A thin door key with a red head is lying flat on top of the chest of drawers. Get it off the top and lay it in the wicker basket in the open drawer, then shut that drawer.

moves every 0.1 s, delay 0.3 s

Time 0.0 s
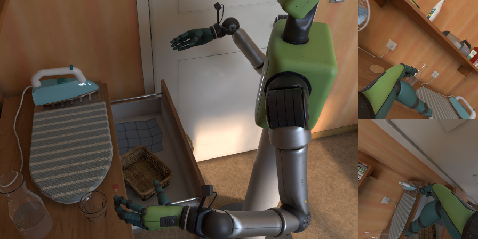C543 R505669554432513428434531568096t515488623i521606624m504606625r487607622l472604602e614717557 L474677373439518577579518558096t515512623i521394624m504394625r487393622l472396602e588718380

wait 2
Li501500500r500511501l500502501
Li502500500m501500500r500542494l502524507
Li502500500m502500500r502563467l506554496
Lr503550448l507560468
Ll505538455
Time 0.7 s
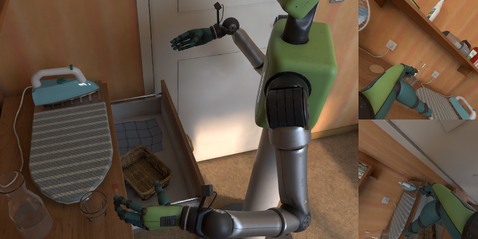C543 R505669554432513428434531568096t515488623i521606624m504606625r487607622l472604602e614717557 L474677373439518577579518558096t515512623i521394624m504394625r487396622l472396603e588718380

Ll501511465
Ll500500486
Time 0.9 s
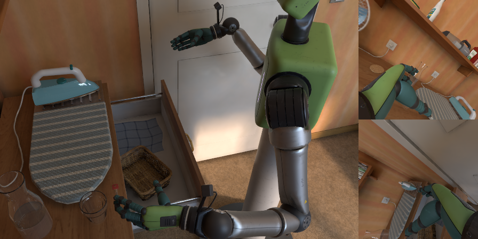C543 R505669554432513428434531568096t515488623i521606624m504606625r487607622l472604602e614717557 L474677373439518577579518558096t515512623i523395624m505394625r488438613l474424609e588718380

Li500501500r500499495l500499494
L499502504497499500500t500499500m500501500
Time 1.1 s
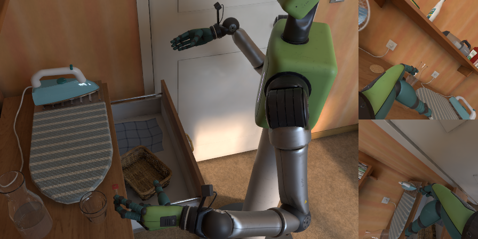C543 R505669554432513428434531568096t515488623i521606624m504606625r487607622l472604602e614717557 L474677373439518577579518558096t515512623i523394624m506394625r490460574l479462576e588718380

L498506511491497500500i501502501
L496510519486496500500i501503501
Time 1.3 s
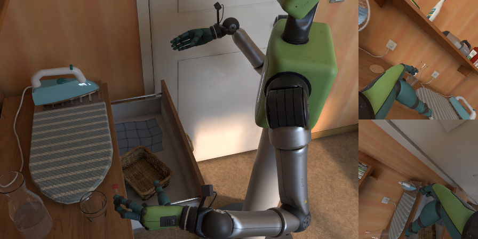C543 R505669554432513428434531568096t515488623i521606624m504606625r487607622l472604602e614717557 L474677373439518577579518558096t515512623i523394624m506394625r490461570l478462563e588718380

L494513524481495500500t500496501e506502510
L493515527479493500500t500495501i500504500m500505500e511499505
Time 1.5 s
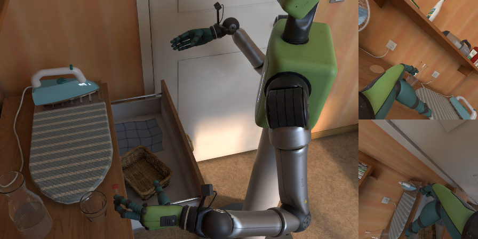C543 R505669554432513428434531568096t515488623i521606624m504606625r487607622l472604602e614717557 L474678374439519577579519558096t515512623i523396624m506394625r490460567l478462560e589718381

L494516528479493500500t500495501e513497501
L495516528478494500500t500495501i500504500m500505500e509499504
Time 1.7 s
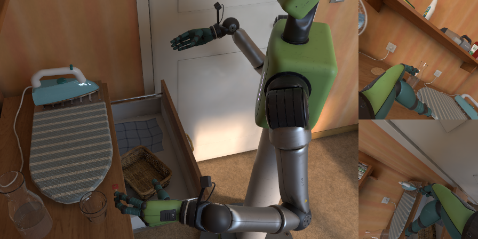C543 R505669554432513428434531568096t515488623i521606624m504606625r487607622l472604602e614717557 L473680377437527572577525558096t515511623i524397625m506395625r490460566l479461560e590719382

L494516528478494500500t500498500i500501500m501500500e504502510
L494516528478494501500t500489501i500505501m500505500r500500499l500499499e501505516
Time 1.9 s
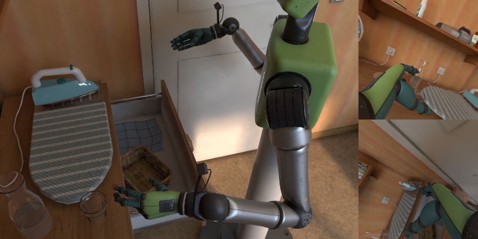C543 R505669554432513428434531568096t515488623i521606624m504606625r487607622l472604602e614717557 L471683381434536566575531558096t515509624i524399625m506395625r490460566l479461560e592719384

L493516529478493501500t500498500i500503500m500503500r499500500l500499500e499506520
L493517529478493500500t500496500i500504500m500505500r499500500e497507523
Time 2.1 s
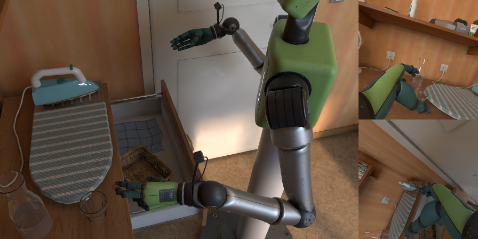C543 R505669554432513428434531568096t515488623i521606624m504606625r487607622l472604602e614717557 L470688389431548553572543555090t515505624i524402625m506400625r490460566l479461560e594718384

L493516528479493500500t500499499i500503499m500505500r500500501e497506526
L493517527478493500500t500497500i500504500m500505500r501500500e497506527
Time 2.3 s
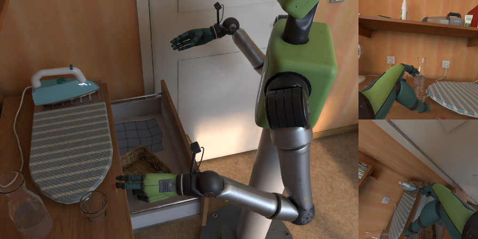C543 R505669554432513428434531568096t515488623i521606624m504606625r487607622l472604602e614717557 L468691393429554544570549552088t515504625i524402625m506400625r490460566l479461560e594719388

L493518528478494500500t500496500i500504500m500505500e498505528
L493518528478494500500t500495500i500505500m500505500e497504528
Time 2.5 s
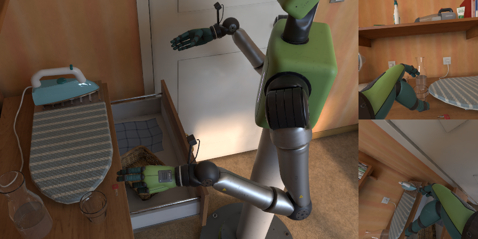C543 R505669554432513428434531568096t515488623i521606624m504606625r487607622l472604602e614717557 L466696400426562528567559545080t515500625i524406626m506403625r490460566l478461560e593721393

L493517528478493500500i500505500m500505500e497503526
L494515524481494500500t500496500m500505500e496502520
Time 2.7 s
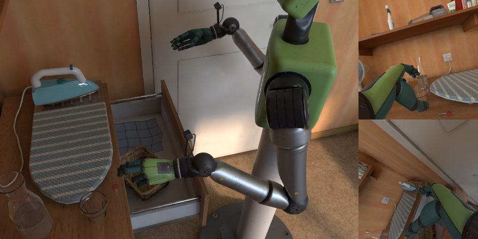C543 R505669554432513428434531568096t515488623i521606624m504606625r487607622l472604602e614717557 L465699405426566513565566538075t515498624i524408625m506407625r490460566l478460560e593722399

L495511518486496500500t500491500i500505500m500505500r500500499l501500499e496501510
L497507510492498500500t500499500i500501500m500502500r499500500l501501500e497501502
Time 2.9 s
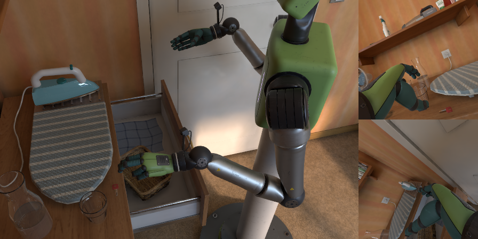C543 R505669554432513428434531568096t515488623i521606624m504606625r487607622l472604602e614717557 L463702410425567503564570532071t515496625i524411625m506409625r490460566l478460560e592723406

Lt500492500i500504500m500504500r500500499l500500499
Lt500503500i500499500m500499500r500500501l500500501
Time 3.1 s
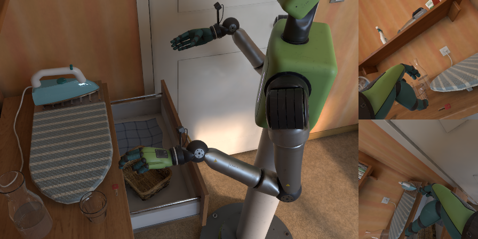C543 R505669554432513428434531568096t515488623i521606624m504606625r487607622l472604602e614717557 L462707416426566485563575522064t515493624i524414625m506413625r490460566l478460560e591723411

hold
Lt500503500i500499500m501500500
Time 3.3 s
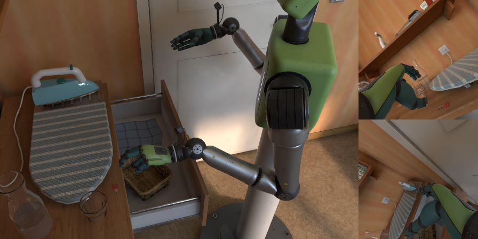C543 R505669554432513428434531568096t515488623i521606624m504606625r487607622l472604602e614717557 L461708419426565480562576518057t515488625i524417625m506416625r490460566l479461559e590724411

L499507500t500502500i500499500m500499500e500500496
L496516501m500501500l500500499e499500491
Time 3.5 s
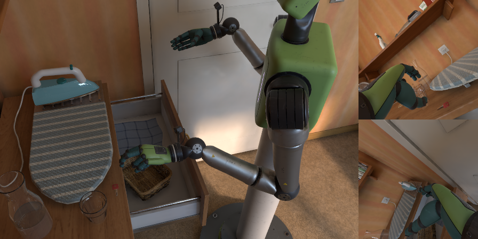C543 R505669554432513428434531568096t515488623i521606624m504606625r487607622l472604602e614717557 L461708419426565479562576517054t515487625i524418625m506417625r490460566l479461559e590724411

L493526502e496500486
L491534503i500501500e493500482
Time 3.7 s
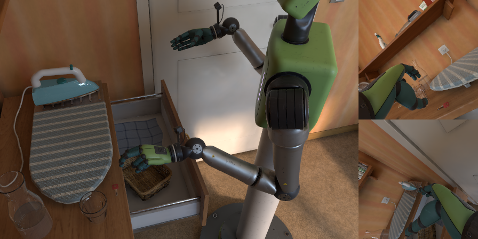C543 R505669554432513428434531568096t515488623i521606624m504606625r487607622l472604602e614717557 L461708419426565479562576517059t515490625i524416625m506416625r490460567l479461560e590724411

L490539503t500499500e490500479
L490539503e486500477
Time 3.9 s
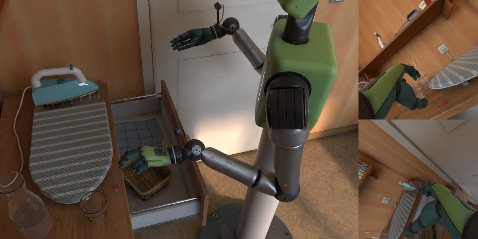C543 R505669554432513428434531568096t515488623i521606624m504606625r487607622l472604602e614717557 L460712419426565479562576517060t515490625i524416625m506416625r490460567l479461560e590724409

L491533502e485499478
L494524501e486499480
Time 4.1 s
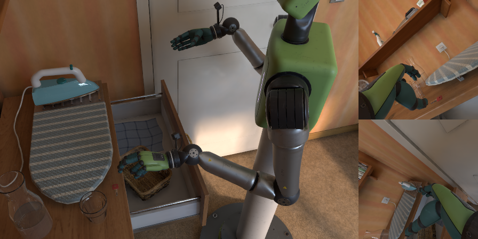C543 R505669554432513428434531568096t515488623i521606624m504606625r487607622l472604602e614717557 L459717419426564479562577517060t515491625i524416625m506416625r490460567l479461559e588724405

L497514501500500499500e490499486
L499506500
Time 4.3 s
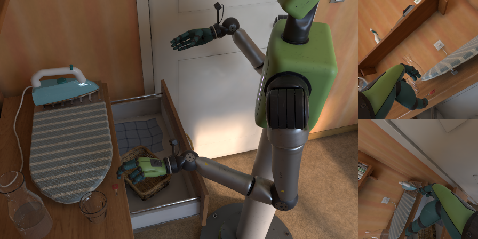C543 R505669554432513428434531568096t515488623i521606624m504606625r487607622l472604602e614717557 L456727420426564479562577517059t515490625i524416625m506416625r490460567l479461559e586724401

hold
hold
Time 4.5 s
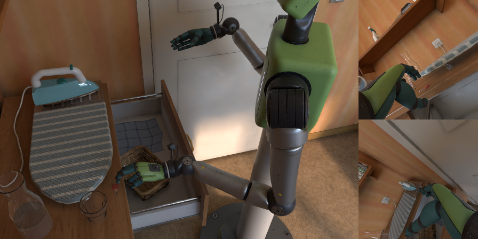C543 R505669554432513428434531568096t515488623i521606624m504606625r487607622l472604602e614717557 L454733420426564479561577517059t515490625i524417625m506416625r490460567l479461559e582723396

L500501500
L498506501e494499494
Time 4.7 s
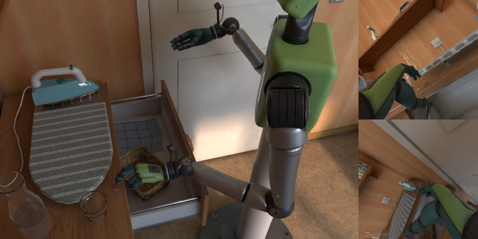C543 R505669554432513428434531568096t515488623i521606624m504606625r487607622l472604602e614717557 L454734420426564479562577517059t515490625i524417625m506416625r490460567l479461559e581723395

L497512502e489498488
L497514502e491499492
L498513501
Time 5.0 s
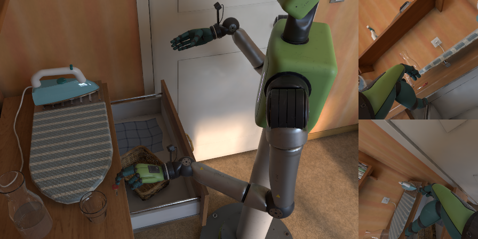C543 R505669554432513428434531568096t515488623i521606624m504606625r487607622l472604602e614717557 L454734420426564479562577517059t515490625i524417625m506416625r490460567l479461559e581723395

L499511501
L501509501
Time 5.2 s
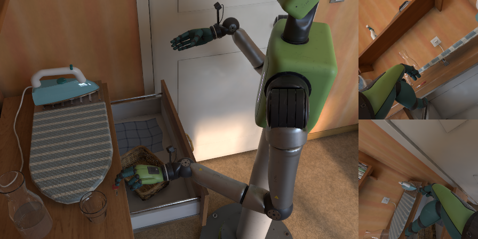C543 R505669554432513428434531568096t515488623i521606624m504606625r487607622l472604602e614717557 L453736421426564479562577517059t515490625i524417625m506416625r490460567l479461559e579723392

L505505502
L510502502
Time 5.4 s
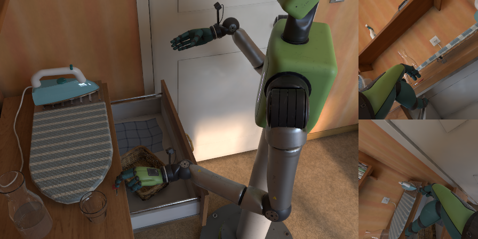C543 R505669554432513428434531568096t515488623i521606624m504606625r487607622l472604602e614717557 L453740421426564479562577517059t515490625i524417625m506416625r490460567l479461559e578723392

L512501503
L512501503
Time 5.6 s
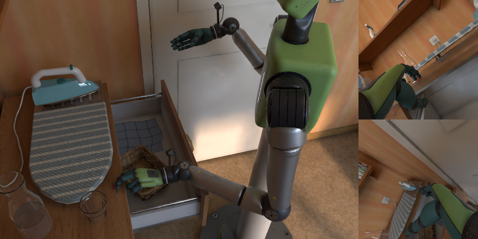C543 R505669554432513428434531568096t515488623i521606624m504606625r487607622l472604602e614717557 L453741421426564479562577517059t515490625i524416625m506416625r490460567l479461559e578723392

L511501503m500502500
L510500503
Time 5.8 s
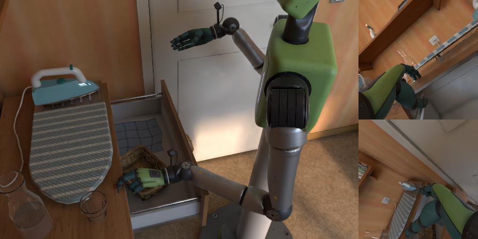C543 R505669554432513428434531568096t515488623i521606624m504606625r487607622l472604602e614717557 L455742422426564479562577517060t515490625i524416625m506415625r490460567l479461559e580723392

L506500502m500503500
Lm500503500
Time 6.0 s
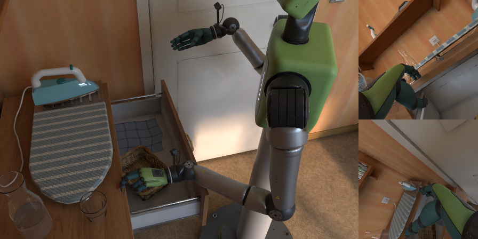C543 R505669554432513428434531568096t515488623i521606624m504606625r487607622l472604602e614717557 L457742422426564479562577517060t515490625i524416625m506415625r490460567l479461559e582723392

hold
hold
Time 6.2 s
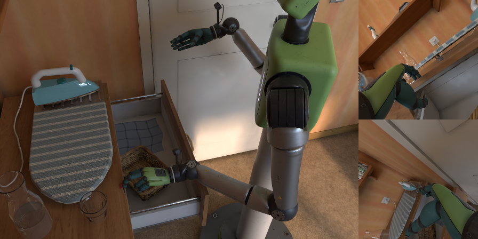C543 R505669554432513428434531568096t515488623i521606624m504606625r487607622l472604602e614717557 L459742423426564479562577517060t515490625i524416625m506415625r490460567l479461559e584722392

L497498499m500504499
L495495499
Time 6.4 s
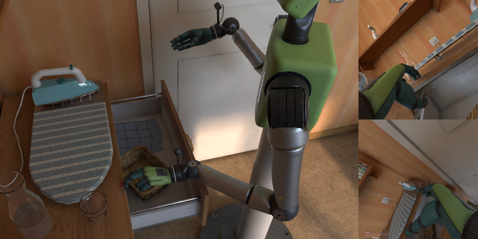C543 R505669554432513428434531568096t515488623i521606624m504606625r487607622l472604602e614717557 L460742423426564479562577517059t515490625i524417625m506415626r490460567l479461559e584722392

L496492499
L499491500m500499500
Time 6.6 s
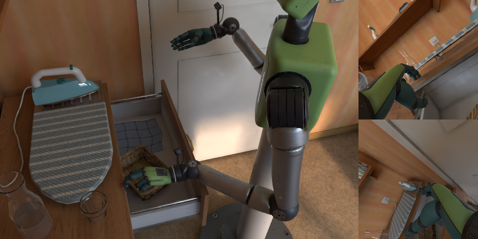C543 R505669554432513428434531568096t515488623i521606624m504606625r487607622l472604602e614717557 L460742423426564479562577517059t515490625i524417625m506415626r490460567l479461559e584722392

L503493501m500498501
L505496501t500498500i500503500m500502501
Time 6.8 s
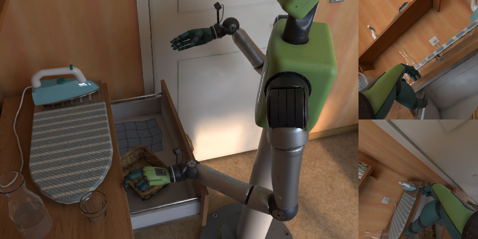C543 R505669554432513428434531568096t515488623i521606624m504606625r487607622l472604602e614717557 L459741423426564479562577517058t515490625i524417625m506418625r490460567l479461559e583722392

L502495501t500493500i500508500m500509500
L498494500t500489500i500512500m500512500
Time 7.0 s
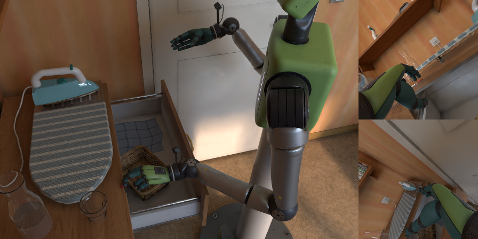C543 R505669554432513428434531568096t515488623i521606624m504606625r487607622l472604602e614717557 L459739423426564479562577517057t515490625i524417625m506419625r490460567l479461559e583723392

L496494499t500489500i500512500m500512500
L497495499t500489500i500512500m500511500
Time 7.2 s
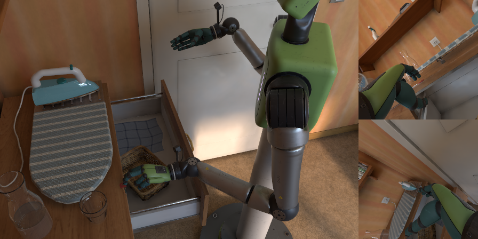C543 R505669554432513428434531568096t515488623i521606624m504606625r487607622l472604602e614717557 L460738423426564479562577517058t515490625i524417625m506417625r490460567l479461559e584722392

L498496499t500489500i500505500m500505500
L498497499t500496500i500505500m500504500
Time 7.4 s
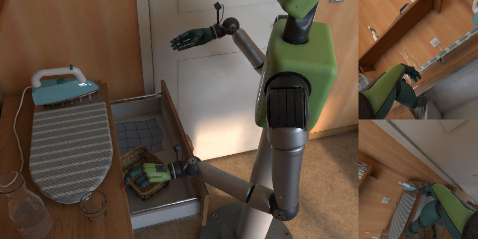C543 R505669554432513428434531568096t515488623i521606624m504606625r487607622l472604602e614717557 L459737423426564479562577517044t515484625i524424625m506426625r490460567l479461559e584722392

Lt500498500i500501500m500501500
Lt500494498i499505499m500505499r500500499
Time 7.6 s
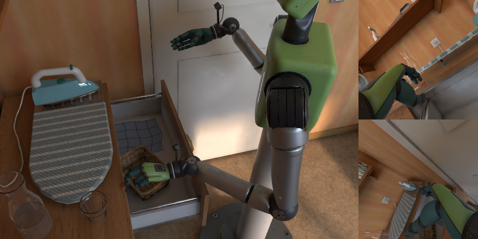C543 R505669554432513428434531568096t515488623i521606624m504606625r487607622l472604602e614717557 L459736423426564479562577517030t515477625i524432626m506433626r490460567l479461559e583722392

L500499500t500497500i500501500m500501500
Lt500494498i500503499m500503499
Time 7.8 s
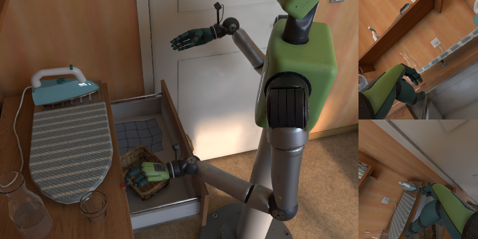C543 R505669554432513428434531568096t515488623i521606624m504606625r487607622l472604602e614717557 L458735423426564479562577517022t515472625i524434626m506435625r490460567l479461559e583723392

L500500500t500501500i500499500m500499500
hold
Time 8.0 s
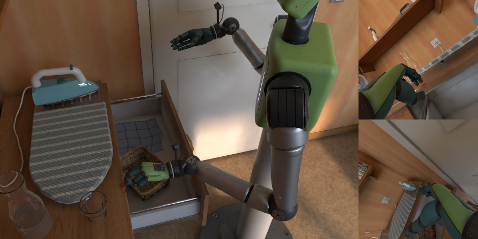C543 R505669554432513428434531568096t515488623i521606624m504606625r487607622l472604602e614717557 L458735423426564479562577517019t515471624i524436625m506437625r490460566l479461559e583723392

Lt500503501
hold
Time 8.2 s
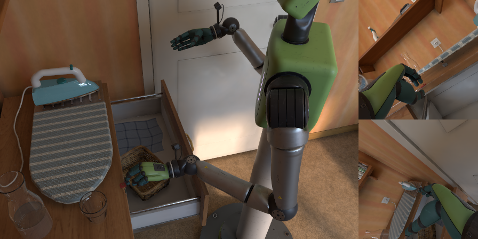C543 R505669554432513428434531568096t515488623i521606624m504606625r487607622l472604602e614717557 L458734423426564479562577517016t515468624i524437625m506438625r490460566l479461559e583723392

hold
L495502499
L490503497
L490503497
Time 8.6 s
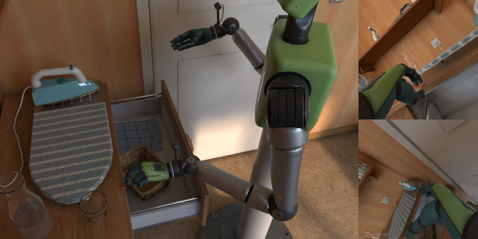C543 R505669554432513428434531568096t515488623i521606624m504606625r487607622l472604602e614717557 L458735423426564479562577517017t515470624i523437625m506437625r490460566l479461559e583723392

L494504499
L498506500
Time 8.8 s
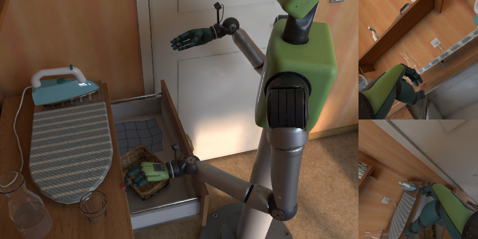C543 R505669554432513428434531568096t515488623i521606624m504606625r487607622l472604602e614717557 L458735423426564479562577517018t515470624i523437625m506437625r490460566l479461559e582723392

L500508500
L501507500500500501500
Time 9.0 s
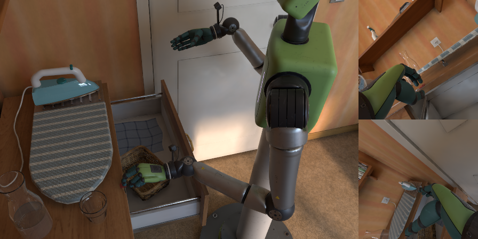C543 R505669554432513428434531568096t515488623i521606624m504606625r487607622l472604602e614717557 L455736422426564479562577517018t515470624i523437625m506437625r490460566l479461559e581723392

L503506501499500503500
L505506501499500504500
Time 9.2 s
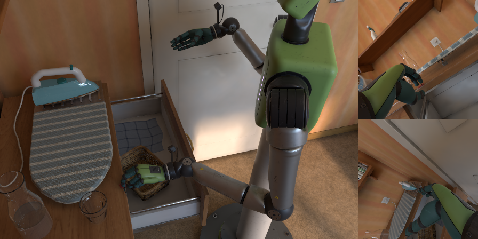C543 R505669554432513428434531568096t515488623i521606624m504606625r487607622l472604602e614717557 L455736422426564479562577517018t515470624i523437625m506437625r490460566l479461559e580723392

L506506501499500505500
L507505502499500505500i500503500m500505499
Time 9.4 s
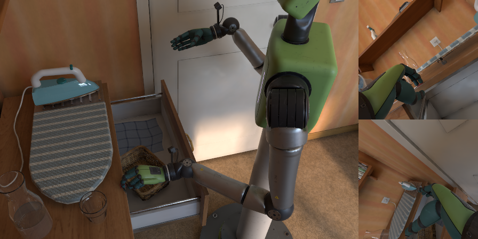C543 R505669554432513428434531568096t515488623i521606624m504606625r487607622l472604602e614717557 L455738422426563479561577517019t515470624i523436625m506435625r490460566l479461559e580723393

L506504502499500504500i500504500m500506499
L504504501m500507498
